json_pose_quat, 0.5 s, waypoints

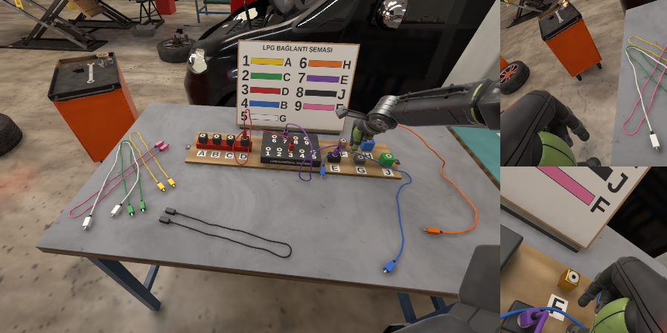R 564 -516 882, 0 1 -100, 86 -51 0, 11, tips 15 28 124, 15 66 125, 6 44 74, -10 40 66, -22 39 60. L 491 398 1035, 3 -16 -99, -98 -18 0, 12, tips 15 -28 124, 15 -65 125, 6 -44 74, -10 -40 66, -21 -39 60. Base. Head -16 45. Camera 100 -23 1377, 67 -20 -71, -28 -96 0
{"right": {"position": [0.564, -0.516, 0.882], "rotation": [0.002, -0.869, -0.495, -0.002], "gripper": 0.011, "thumb": [0.015, 0.028, 0.124], "index": [0.015, 0.066, 0.125], "middle": [0.006, 0.044, 0.074], "ring": [-0.010, 0.040, 0.066], "little": [-0.022, 0.039, 0.060]}, "left": {"position": [0.491, 0.398, 1.035], "rotation": [0.053, 0.765, -0.638, 0.062], "gripper": 0.012, "thumb": [0.015, -0.028, 0.124], "index": [0.015, -0.065, 0.125], "middle": [0.006, -0.044, 0.074], "ring": [-0.010, -0.040, 0.066], "little": [-0.021, -0.039, 0.060]}, "base": [0.000, 0.000, 0.000], "head": [-0.284, 0.790]}

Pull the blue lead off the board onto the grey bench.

{"right": {"position": [0.564, -0.516, 0.852], "gripper": 0.012, "thumb": [0.016, 0.028, 0.124], "middle": [0.006, 0.044, 0.073], "ring": [-0.010, 0.041, 0.066]}, "left": {"middle": [0.006, -0.044, 0.075], "ring": [-0.010, -0.040, 0.065]}}
